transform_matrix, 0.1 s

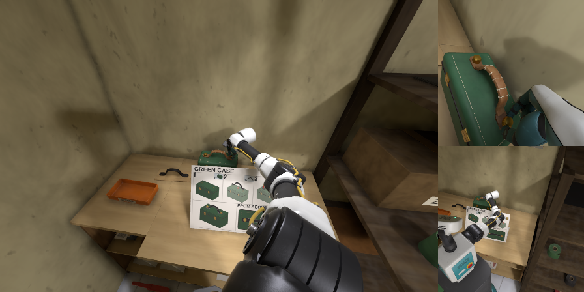R 406 -715 945, -1 0 -100, 87 -50 -1, 4, tips 15 34 124, 15 62 125, 7 44 64, -10 41 57, -22 41 52. Base. Head -54 37. Camera 41 -79 1568, 47 -65 -60, -81 -58 0
matrix: 0.496 0.868 -0.006 0.406 0.868 -0.496 0.002 -0.715 -0.001 -0.007 -1.000 0.945; gripper: 0.004; thumb: 0.015 0.034 0.124; index: 0.015 0.062 0.125; middle: 0.007 0.044 0.064; ring: -0.010 0.041 0.057; little: -0.022 0.041 0.052
base: 0.000 0.000 0.000
head: -0.951 0.641

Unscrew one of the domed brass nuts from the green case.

matrix: 0.310 0.951 -0.001 0.407 0.951 -0.310 0.008 -0.715 0.007 -0.003 -1.000 0.946; gripper: 0.000; thumb: 0.016 0.047 0.120; index: 0.017 0.047 0.121; middle: 0.007 0.044 0.062; ring: -0.010 0.042 0.056; little: -0.021 0.041 0.052
